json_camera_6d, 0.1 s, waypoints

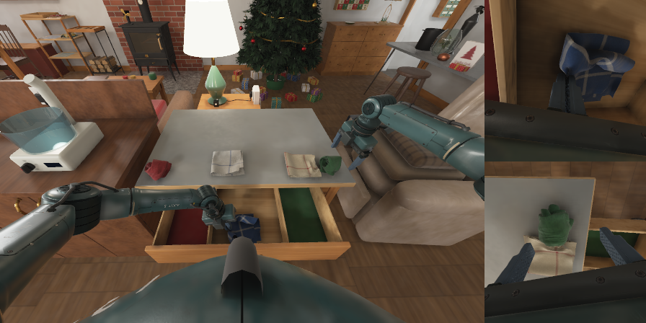R 373 -23 657, -2 62 79, 26 76 -59, 99. L -54 253 694, 27 68 68, 96 -20 -18, 3. Base. Head 0 45. Camera 1320, 0 -71 -71
{"right": {"position": [0.373, -0.023, 0.657], "rotation": [0.965, -0.190, 0.179, 0.260, 0.763, -0.592], "gripper": 0.099}, "left": {"position": [-0.054, 0.253, 0.694], "rotation": [-0.018, -0.706, 0.708, 0.963, -0.201, -0.177], "gripper": 0.003}, "base": [0.000, 0.000, 0.000], "head": [-0.001, 0.786]}

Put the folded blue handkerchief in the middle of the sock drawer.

{"right": {"position": [0.373, -0.023, 0.657], "rotation": [0.966, -0.191, 0.175, 0.258, 0.765, -0.590], "gripper": 0.099}, "left": {"position": [-0.061, 0.260, 0.701], "rotation": [-0.017, -0.707, 0.707, 0.983, -0.142, -0.119], "gripper": 0.003}, "base": [0.000, 0.000, 0.000], "head": [-0.001, 0.791]}
